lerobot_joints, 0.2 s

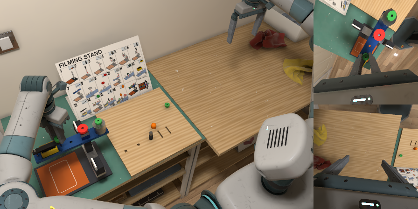R joints 123 40 -108 64 -70 104 -158, 682 -399 348, 0 0 -100, 0 100 0, 128. L joints 137 61 -128 94 111 -93 158, 562 482 263, 0 0 -100, -75 -67 0, 24. Torso joints 620. Camera -92 431 1123, 57 -30 -76, -44 -90 2
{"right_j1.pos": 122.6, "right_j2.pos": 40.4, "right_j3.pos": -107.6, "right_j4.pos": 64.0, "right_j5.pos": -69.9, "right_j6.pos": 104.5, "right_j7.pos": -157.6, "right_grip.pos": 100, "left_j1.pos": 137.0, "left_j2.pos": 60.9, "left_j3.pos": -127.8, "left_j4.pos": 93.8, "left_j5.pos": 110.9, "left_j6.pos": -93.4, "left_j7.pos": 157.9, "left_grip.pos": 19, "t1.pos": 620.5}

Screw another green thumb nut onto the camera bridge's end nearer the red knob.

{"right_j1.pos": 122.6, "right_j2.pos": 40.4, "right_j3.pos": -107.6, "right_j4.pos": 64.0, "right_j5.pos": -69.9, "right_j6.pos": 104.4, "right_j7.pos": -157.6, "right_grip.pos": 100, "left_j1.pos": 136.9, "left_j2.pos": 61.0, "left_j3.pos": -127.7, "left_j4.pos": 93.8, "left_j5.pos": 110.8, "left_j6.pos": -93.4, "left_j7.pos": 156.9, "left_grip.pos": 0, "t1.pos": 620.5}
